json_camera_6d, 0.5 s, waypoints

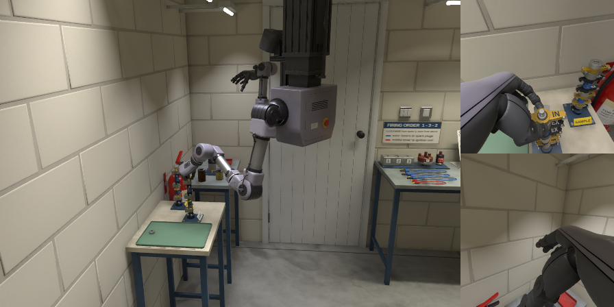R 45 -410 2165, -66 72 21, -43 -59 68, 96, tips 15 -12 123, 26 105 124, 5 106 125, -16 106 122, -40 102 103. L -224 131 1929, 6 72 70, 99 -13 5, 12, tips 15 -28 124, 22 -64 125, 5 -45 63, -12 -43 55, -28 -40 51. Base. Camera 912, -2 -96 -28
{"right": {"position": [0.045, -0.410, 2.165], "rotation": [-0.622, -0.357, -0.697, -0.428, -0.590, 0.685], "gripper": 0.096, "thumb": [0.015, -0.012, 0.123], "index": [0.026, 0.105, 0.124], "middle": [0.005, 0.106, 0.125], "ring": [-0.016, 0.106, 0.122], "little": [-0.040, 0.102, 0.103]}, "left": {"position": [-0.224, 0.131, 1.929], "rotation": [-0.124, -0.686, 0.717, 0.991, -0.128, 0.049], "gripper": 0.012, "thumb": [0.015, -0.028, 0.124], "index": [0.022, -0.064, 0.125], "middle": [0.005, -0.045, 0.063], "ring": [-0.012, -0.043, 0.055], "little": [-0.028, -0.040, 0.051]}, "base": [0.000, 0.000, 0.000]}

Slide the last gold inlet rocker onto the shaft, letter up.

{"right": {"position": [0.045, -0.410, 2.165], "rotation": [-0.622, -0.357, -0.697, -0.428, -0.590, 0.685], "gripper": 0.096, "thumb": [0.015, -0.012, 0.123], "index": [0.026, 0.105, 0.124], "middle": [0.005, 0.106, 0.125], "ring": [-0.016, 0.106, 0.122], "little": [-0.040, 0.102, 0.103]}, "left": {"position": [-0.225, 0.132, 1.926], "rotation": [-0.124, -0.686, 0.717, 0.991, -0.128, 0.049], "gripper": 0.025, "thumb": [0.015, -0.017, 0.123], "index": [0.023, -0.076, 0.125], "middle": [0.005, -0.044, 0.068], "ring": [-0.012, -0.041, 0.060], "little": [-0.028, -0.039, 0.055]}, "base": [0.000, 0.000, 0.000]}
